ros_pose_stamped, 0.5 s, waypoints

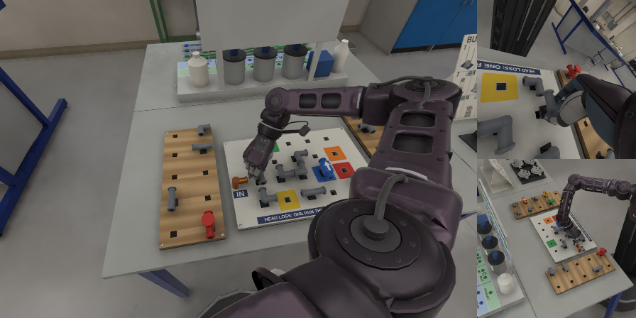R 338 -318 58, 0 -1 -100, -26 96 -1, 13, tips 13 20 105, 12 55 106, 5 37 60, -8 34 53, -18 33 48. Base. Head -40 52. Camera 108 -51 562, 48 -39 -78, -64 -77 0
pose: {position: {x: 0.3382, y: -0.3183, z: 0.0583}, orientation: {x: 0.133, y: -0.991, z: 0.004, w: 0.001}}
gripper: {position: 0.0131}
thumb: {thumb_x: 0.0125, thumb_y: 0.0205, thumb_z: 0.1049}
index: {index_x: 0.0124, index_y: 0.0552, index_z: 0.1057}
middle: {middle_x: 0.0054, middle_y: 0.0370, middle_z: 0.0596}
ring: {ring_x: -0.0081, ring_y: 0.0342, ring_z: 0.0531}
little: {little_x: -0.0181, little_y: 0.0329, little_z: 0.0478}
base: {forward: 0.0000, left: 0.0000, turn_left: 0.000}
head: {pan: -0.692, tilt: 0.900}

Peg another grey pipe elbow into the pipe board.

pose: {position: {x: 0.3398, y: -0.3195, z: 0.0543}, orientation: {x: 0.130, y: -0.991, z: 0.001, w: -0.002}}
gripper: {position: 0.0000}
thumb: {thumb_x: 0.0126, thumb_y: 0.0243, thumb_z: 0.1041}
index: {index_x: 0.0126, index_y: 0.0519, index_z: 0.1049}
middle: {middle_x: 0.0052, middle_y: 0.0368, middle_z: 0.0611}
ring: {ring_x: -0.0081, ring_y: 0.0342, ring_z: 0.0530}
little: {little_x: -0.0180, little_y: 0.0329, little_z: 0.0477}
base: {forward: 0.0000, left: -0.0001, turn_left: 0.001}
